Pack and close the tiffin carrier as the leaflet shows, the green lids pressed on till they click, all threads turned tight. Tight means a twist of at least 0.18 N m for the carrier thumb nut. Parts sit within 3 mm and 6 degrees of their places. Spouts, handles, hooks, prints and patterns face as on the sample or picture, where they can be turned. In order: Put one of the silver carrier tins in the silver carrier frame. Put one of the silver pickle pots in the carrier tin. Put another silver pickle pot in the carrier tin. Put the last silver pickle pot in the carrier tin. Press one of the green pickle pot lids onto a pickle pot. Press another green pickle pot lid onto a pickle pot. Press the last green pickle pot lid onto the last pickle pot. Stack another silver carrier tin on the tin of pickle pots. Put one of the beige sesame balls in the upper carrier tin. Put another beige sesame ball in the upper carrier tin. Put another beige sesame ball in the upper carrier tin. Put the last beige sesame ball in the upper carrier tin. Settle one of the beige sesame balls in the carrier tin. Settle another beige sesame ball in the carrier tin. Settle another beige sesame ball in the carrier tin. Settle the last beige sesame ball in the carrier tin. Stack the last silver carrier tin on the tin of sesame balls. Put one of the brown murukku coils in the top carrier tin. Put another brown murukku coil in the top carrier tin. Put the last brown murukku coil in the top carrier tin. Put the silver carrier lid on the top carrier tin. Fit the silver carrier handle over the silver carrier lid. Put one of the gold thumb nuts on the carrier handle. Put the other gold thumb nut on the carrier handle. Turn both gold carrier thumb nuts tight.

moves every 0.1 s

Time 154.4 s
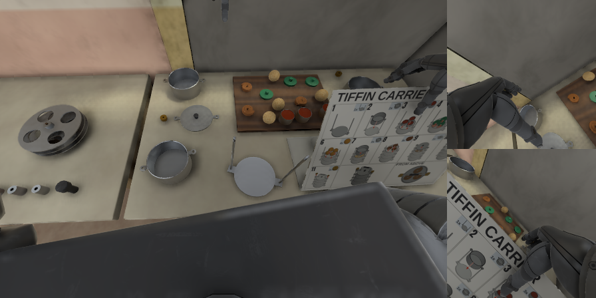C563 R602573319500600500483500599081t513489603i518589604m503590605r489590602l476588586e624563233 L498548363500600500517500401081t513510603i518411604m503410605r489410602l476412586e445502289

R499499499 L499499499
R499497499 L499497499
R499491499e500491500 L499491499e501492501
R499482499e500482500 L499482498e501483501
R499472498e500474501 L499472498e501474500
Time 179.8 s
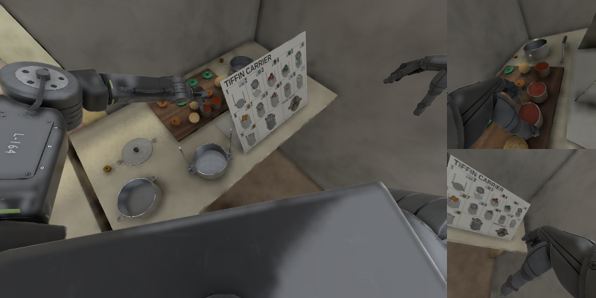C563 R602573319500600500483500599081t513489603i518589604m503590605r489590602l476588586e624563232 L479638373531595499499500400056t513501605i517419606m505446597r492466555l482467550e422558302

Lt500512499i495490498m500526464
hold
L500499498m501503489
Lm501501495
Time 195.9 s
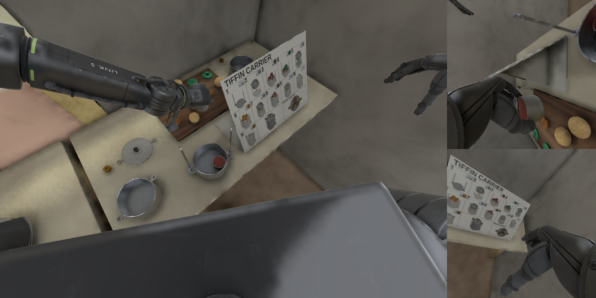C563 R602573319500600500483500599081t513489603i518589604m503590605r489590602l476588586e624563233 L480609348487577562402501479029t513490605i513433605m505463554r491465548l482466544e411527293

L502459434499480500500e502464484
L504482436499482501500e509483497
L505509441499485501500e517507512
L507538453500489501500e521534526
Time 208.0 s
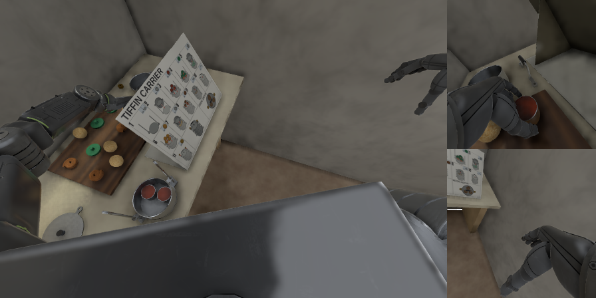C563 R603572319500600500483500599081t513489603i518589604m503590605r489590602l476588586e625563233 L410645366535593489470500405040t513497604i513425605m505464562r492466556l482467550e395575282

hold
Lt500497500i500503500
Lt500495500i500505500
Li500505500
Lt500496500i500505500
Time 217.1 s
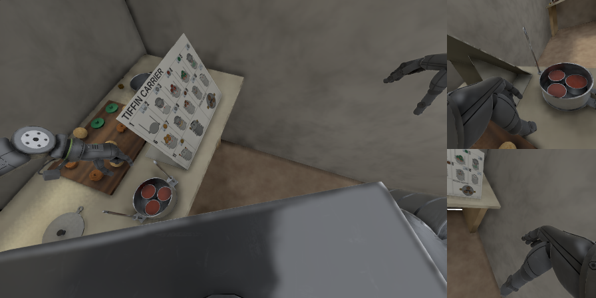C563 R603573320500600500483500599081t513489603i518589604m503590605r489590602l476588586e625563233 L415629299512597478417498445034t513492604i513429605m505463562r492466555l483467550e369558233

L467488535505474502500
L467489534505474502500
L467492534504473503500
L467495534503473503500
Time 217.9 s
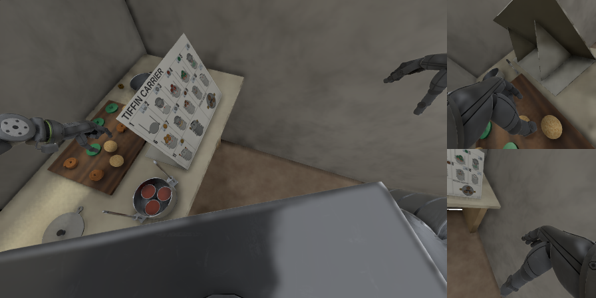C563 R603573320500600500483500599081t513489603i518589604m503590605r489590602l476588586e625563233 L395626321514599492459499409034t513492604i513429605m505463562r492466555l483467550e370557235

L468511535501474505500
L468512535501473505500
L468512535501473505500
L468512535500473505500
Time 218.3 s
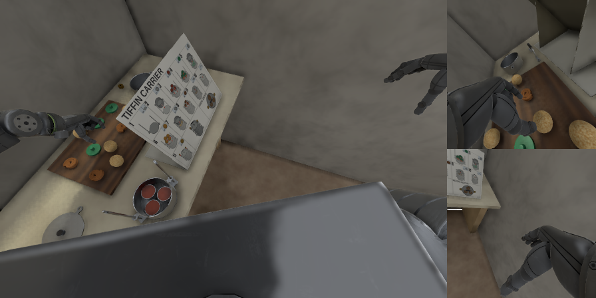C563 R603572320500600500483500599081t513489603i518589604m503590605r489590602l476588586e625563233 L385630332512599496486497401034t513492604i513429605m505463562r492466555l483467550e371558243

L468512535500474506500
L468512535500474506500
L468512536501474506500e511506536
L468512536501474506500e514505539
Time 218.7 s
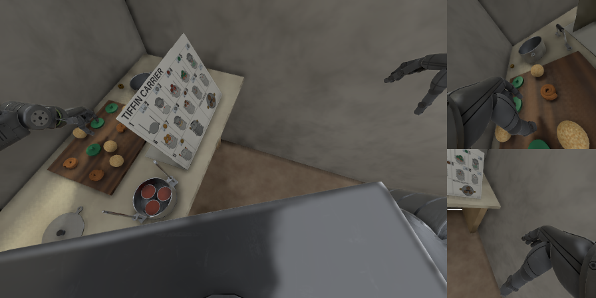C563 R603572320500600500483500599081t513489603i518589604m503590605r489590602l476588586e625563233 L375633343508600498513497401034t513492604i513429605m505463562r492466555l483467550e373560252

L468512536501474505500
L469511534500474505500
L472511532500476505500
L479511524500481504500
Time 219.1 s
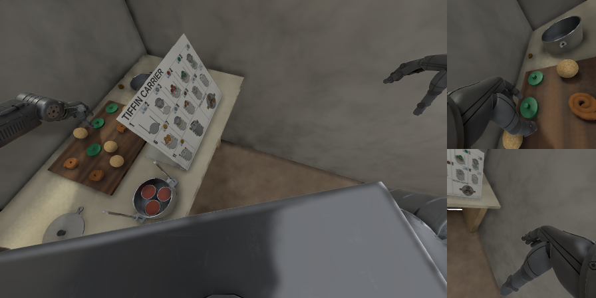C563 R603573320500600500483500599081t513489603i518589604m503590605r489590602l476588586e625563233 L366637354504600500539498408034t513492604i513429605m505463562r492466555l483467550e378562264

L486511516500487504500
L492510508
L495508504500496502500
L497505502
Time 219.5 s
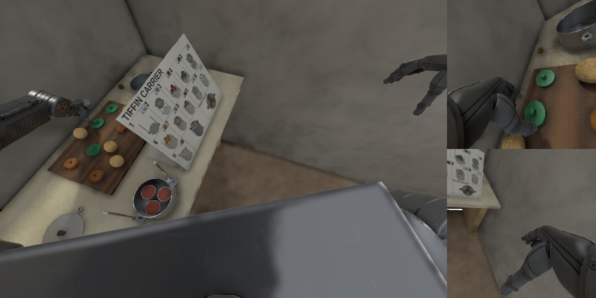C563 R603573319500600500483500599081t513489603i518589604m503590605r489590602l476588586e625563233 L362641358501600500549499413034t513492604i513429605m505463562r492466555l483467550e382565270

hold
L500502500
hold
hold
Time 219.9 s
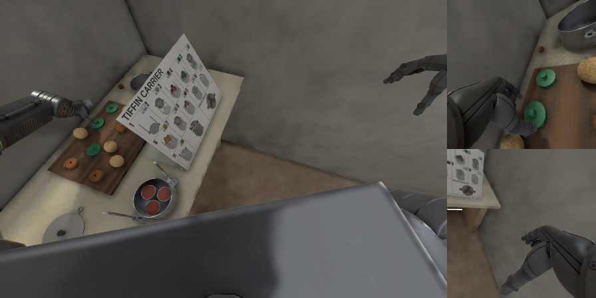C563 R603573319500600500483500599081t513489603i518589604m503590605r489590602l476588586e625563233 L361641359500600500550500413034t513492604i513429605m505463562r492466555l483467550e383566271

hold
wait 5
L500506499500499500500t500494500i500506500
L500513499t500488500i500511500
L500518499t500488500i500512500
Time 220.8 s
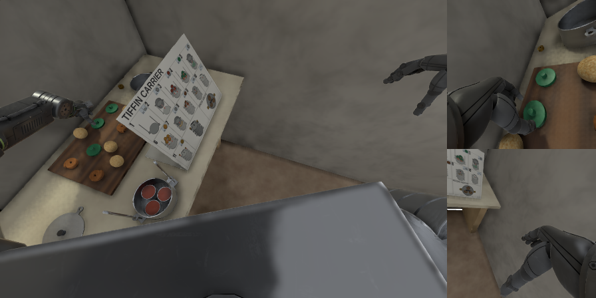C563 R603573320500600500483500599081t513489603i518589604m503590605r489590602l476588586e625563233 L361643359500600500550500414027t513488604i513434605m505463562r492466555l483467550e383567271

L500518499t500496500i500504500
L500513499t501487497i502513497m500500498r500500498l500500498
Lt500499500i500502500m500500501r499500500l499500500
Lt500495499i500507499m500500499l500500499
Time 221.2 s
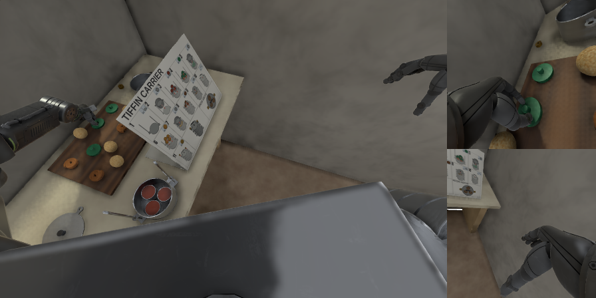C563 R603573319500600500483500599081t513489603i518589604m503590605r489590602l476588586e625563233 L361648359500600500551500414009t513476603i514446604m505463561r492466554l482467549e385570272

Lt501488497i501513496m500500498r500500499l500500499
Lt500499500i500501500m500500501r500500501l500500501
L500500499t499504501i499494501m500500501l500500501
Lt499507502i499490502r500500501
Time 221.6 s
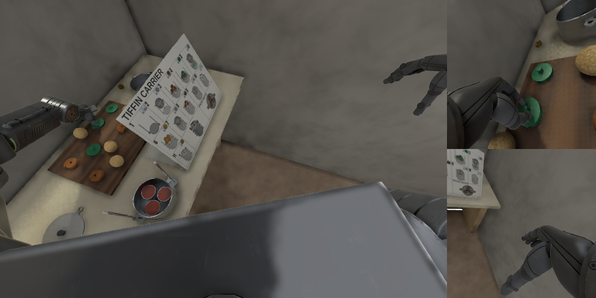C563 R603573319500600500483500599081t513489603i518589604m503590605r489590602l476588586e625563233 L361648359500600500551500414007t513475603i513447604m505464562r492466555l482467550e385570273

Li499494501
Lt500498501i500502501
Lt500493500i500504500
Li500505500
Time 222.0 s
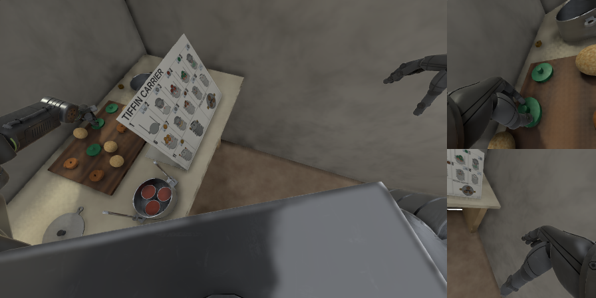C563 R603573319500600500483500599081t513489603i518589604m503590605r489590602l476588586e625563233 L361648359500600500551500414010t513477605i513444606m505464562r492466556l482467550e385570273

Lt500494500i500506500
Lt500495500
Lt500495500i501506500
Lt500498499i500503499
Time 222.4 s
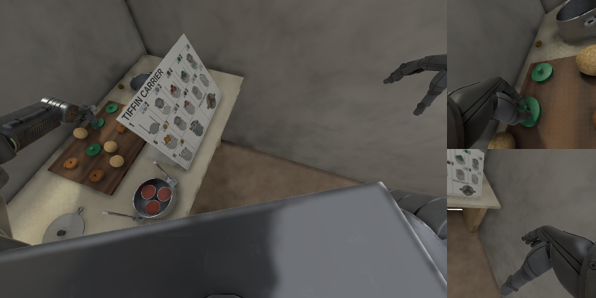C563 R603573319500600500483500599081t513489603i518589604m503590605r489590602l476588586e625563233 L361648359500600500551500414003t513471605i513448606m505464562r492466556l482467550e385570273

Lt500494497i501508497m500500499r500500499l501500499
Lt501489496i502511496m500500497r500500497l501500498
Lt501487496i502512496
Lt502487496m500500497l501500498
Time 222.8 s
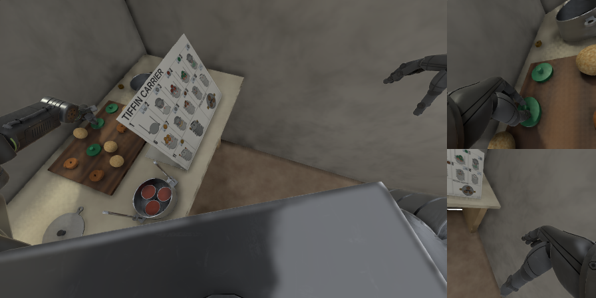C563 R603573319500600500483500599081t513489603i518589604m503590605r489590602l476588586e625563233 L361648359500600500551500414002t512471604i513450605m505463560r492466553l482467548e385570273

Lm500500497r500500498l500500498
Lr500500498
Lm500500497r500500498l500500498
hold
Lm500500497r500500498l500499498
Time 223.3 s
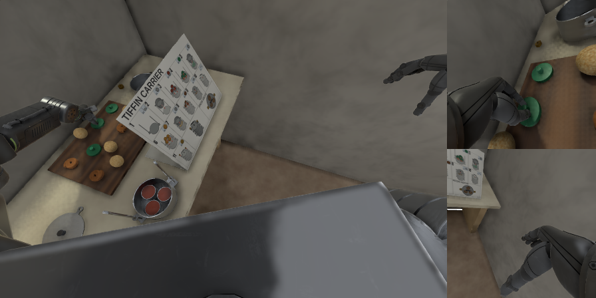C563 R603573319500600500483500599081t513489603i518589604m503590605r489590602l476588586e625563233 L361648359500600500551500414002t513470604i513450605m505463555r492467551l482467545e385570273

hold
L501497498
L506491497501501500500m500499498r500499498l500499498
L514483494501503500500
L531477489501507500500
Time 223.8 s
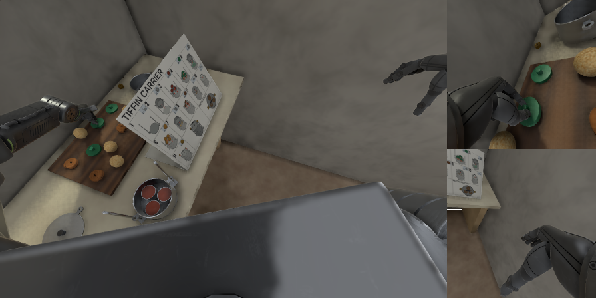C563 R603573319500600500483500599081t513489603i518589604m503590605r489590602l476588586e625563233 L363646358500600500550500413002t513470604i513450605m505462553r492466548l482466543e384568271

L547474484500510500500e481478476
L560473479500513500500r500499499e482479476
L567473477500515500500
L568473476500515499500
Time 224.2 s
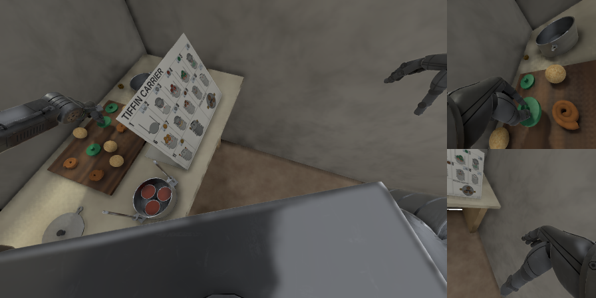C563 R603573319500600500483500599081t513489603i518589604m503590605r489590602l476588586e625563233 L378638353499600501539501408002t513470604i513450605m505462553r492465547l482465543e378562264

L565474477500515499500
L554479480499512499500
L541484485499510499500
L525490491
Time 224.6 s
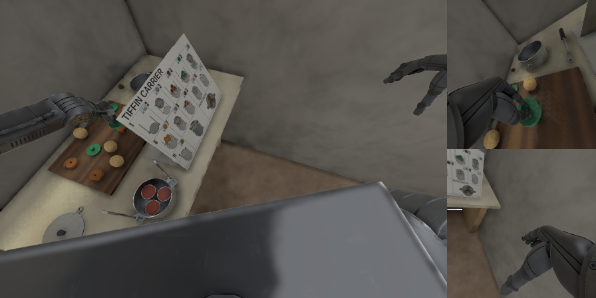C563 R603573320500600500483500599081t513489603i518589604m503590605r489590602l476588586e625563233 L395632347500600501527501404002t513470604i513450605m505462553r492465547l482465543e376560259

hold
hold
hold
hold
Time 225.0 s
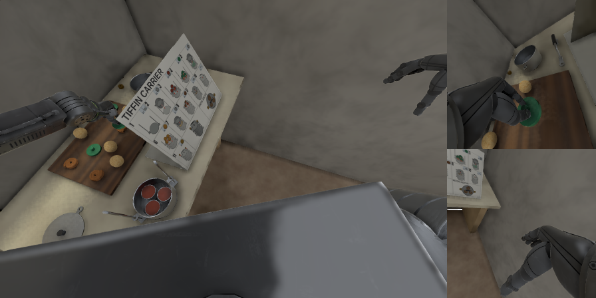C563 R603573320500600500483500599081t513489603i518589604m503590605r489590602l476588586e625563233 L399631346501600500524500403002t513470604i513450605m505462553r492465547l482465543e375559259

hold
B499500505
B495500517
B490499534
B485498550
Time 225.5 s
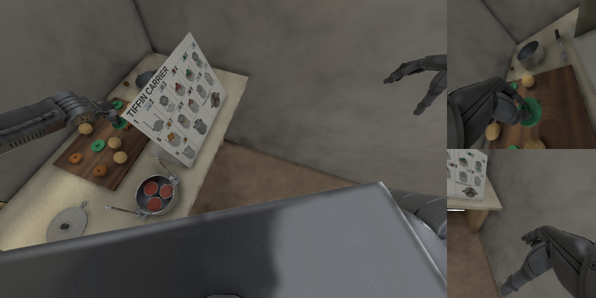C563 R603573319500600500483500599081t513489603i518589604m503590605r489590602l476588586e625563232 L399631346500600500524499403002t513470604i513450605m505462553r492465547l482465543e375559258

B481498562
B479498569
B478498571
B479498569
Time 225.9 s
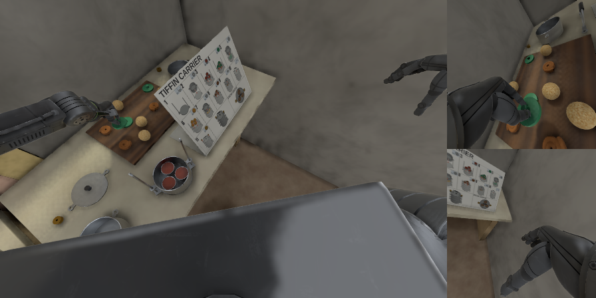C563 R603573319500600500483500599081t513489603i518589604m503590605r489590602l476588586e625563233 L399630346501600500524500403002t513470604i513450605m505462553r492465547l482465543e376559259

L501500500 B482498562
B486498550
B490499534
L501499500500500501500 B495500516
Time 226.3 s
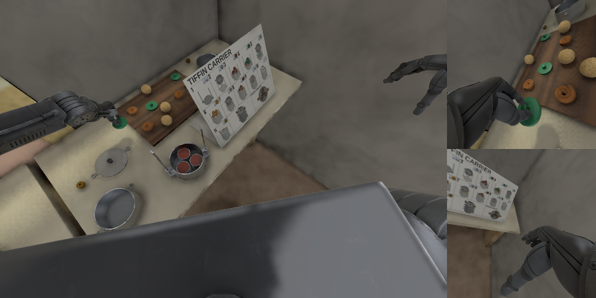C563 R603573320500600500483500599081t513489603i518589604m503590605r489590602l476588586e625563234 L399631347501600500524500403002t513470604i513450605m505462553r492465547l482465543e376559259

hold
hold
L500500500
hold
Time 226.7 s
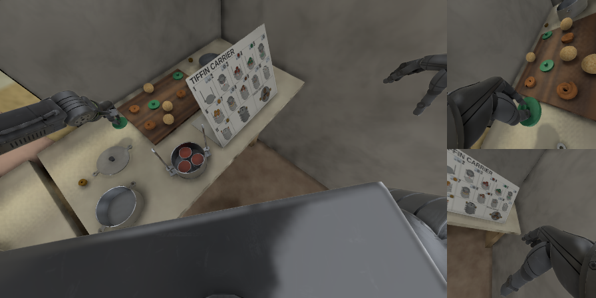C563 R603573320500600500483500599081t513489603i518589604m503590605r489590602l476588586e625563233 L399631346500600500524500403002t513470604i513450605m505462553r492465547l482465543e375559259

hold
hold
hold
hold
L504492497
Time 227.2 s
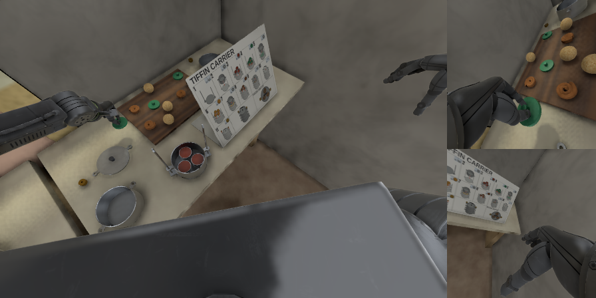C563 R603573320500600500483500599081t513489603i518589604m503590605r489590602l476588586e625563233 L399631346500600500524500403002t513470604i513450605m505462553r492465547l482465543e375559259

L510485494500501500500
L523478488500502500500
L538476482500503500500
L550475477500504500500
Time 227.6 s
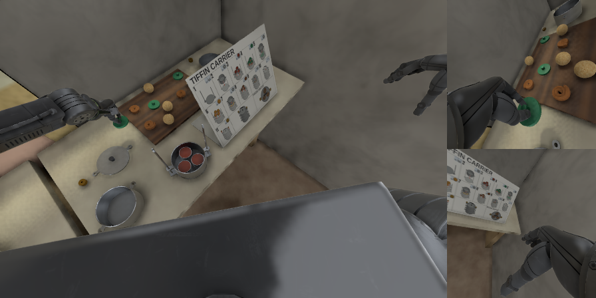C563 R603573320500600500483500599081t513489603i518589604m503590605r489590602l476588586e625563233 L404626344500600500522500403002t513470604i513450605m505462553r492465547l482465543e375558258

L557475474500504500500
L560474472500504500500
L562475471500504500500e505494513
L564479470500505499500e508494519
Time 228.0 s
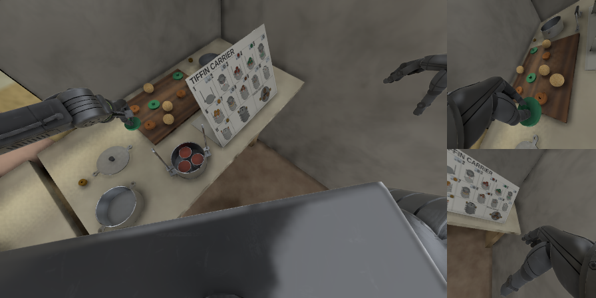C563 R603573320500600500483500599081t513489603i518589604m503590605r489590602l476588586e625563233 L422618336499600500519500402002t513470604i513450605m505462553r492465547l482465543e375557259

L565486470500505499500t503489496r499499500
L566496470499505500500
L566504470499505500500e520504538
L566512470499505500500e527498546
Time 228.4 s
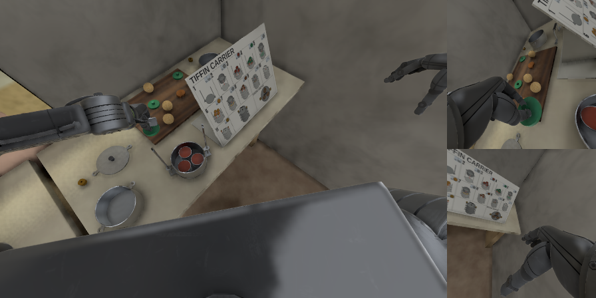C563 R603572320500600500483500599081t513489603i518589604m503590605r489590602l476588586e625563233 L441615327499600500514500401002t514470604i513450605m505462553r491464547l482465543e379556267

L564517470500505499500e535491551
L563520470500505499500e545487556
L562523470500505499500e553484558
L555528473500504500500t500489497e557490554
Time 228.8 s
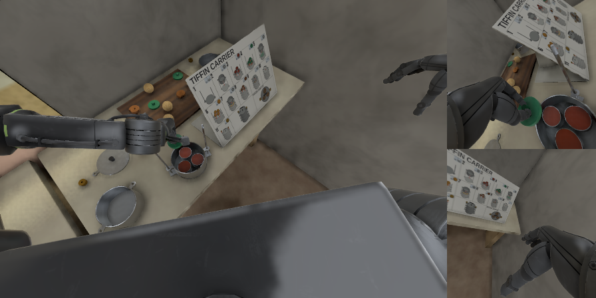C563 R603573320500600500483500599081t513489603i518589604m503590605r489590602l476588586e625563233 L461621318500600500509500400002t514470604i513450605m505462553r491464547l482465543e391554284

L547531477500504500500e559494547
L532530484e546500533
L518525490e532500521
L507517495e519500511
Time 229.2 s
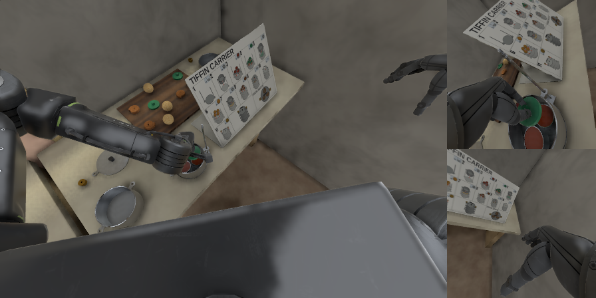C563 R602573320500600500483500599081t513489603i518589604m503590605r489590602l476588586e624563233 L473630313500600500505500400002t514470605i513450605m505462553r491464547l482465543e406553295

L502511497e512497507
L500506498e507497504
L500504499
hold
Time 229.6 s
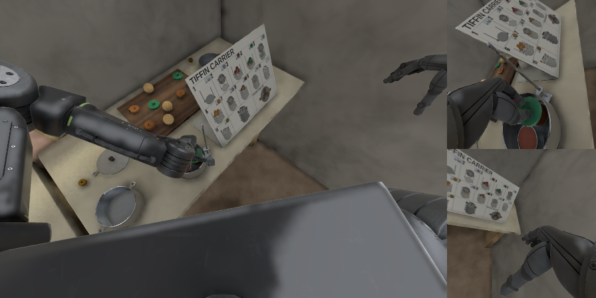C563 R602573320500600500483500599081t513489603i518589604m503590605r489590602l476588586e624563233 L474633312500600500505500400002t514470605i513450605m505462553r491464547l482465543e409552297

L499501499
hold
hold
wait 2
Lt500489496
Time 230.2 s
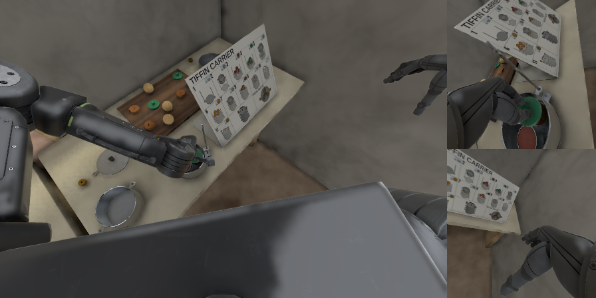C563 R602573320500600500483500599081t513489603i518589604m503590605r489590602l476588586e624563233 L474634312500600500505500400002t514470605i513450605m505462553r491464547l482465543e409552297

hold
hold
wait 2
L499503499501500501500
L499507498503500502500
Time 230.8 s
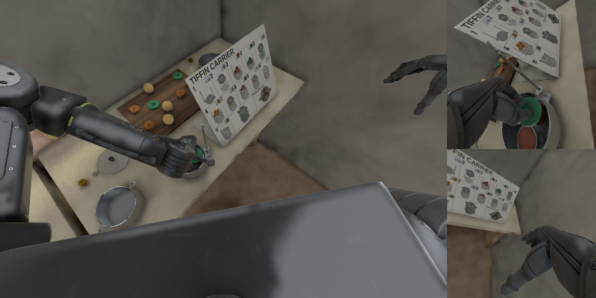C563 R602573320500600500483500599081t513489603i518589604m503590605r489590602l476588586e624563233 L474634312500600500505500400002t513470604i513450605m505462553r491464547l482465543e409552297

L501512498
L502515498
L503515499
L502514499
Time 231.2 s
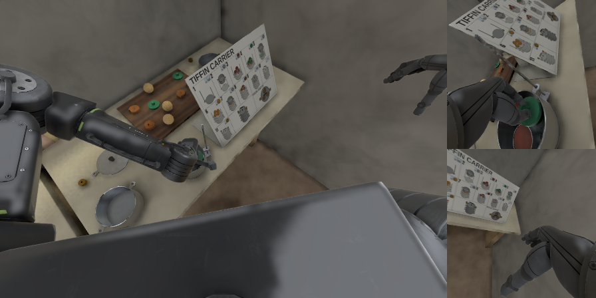C563 R602573320500600500483500599081t513489603i518589604m503590605r489590602l476588586e624563233 L474638312498600502505503400002t513470604i513450605m505462553r491464547l482465543e411556298

L501512499
L500510499e504504502
L499507499e503503501
hold
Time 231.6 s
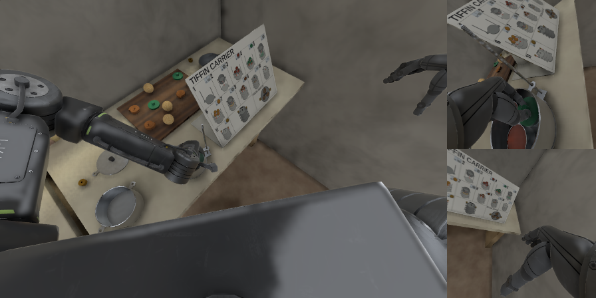C563 R602573320500600500483500599081t513489603i518589604m503590605r489590602l476588586e624563233 L475641312498600503505503400002t513470604i513450605m505462553r491464547l482465543e413559299

hold
hold
hold
Lt500494498i501506498
Lt499500500i500501500
